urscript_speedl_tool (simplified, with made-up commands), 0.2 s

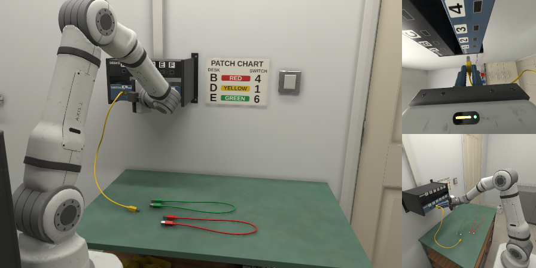R -266 165 1196, -73 0 68, 0 100 0, 12. Base. Camera 1380, 0 25 97, 100 -1 0

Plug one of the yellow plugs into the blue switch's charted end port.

speedl(in_tool([0.005, 0.052, 0.067, 0.00, 0.00, 0.00]), a=5)
rq_move(255)
set_base([0.000, 0.000, 0.00])
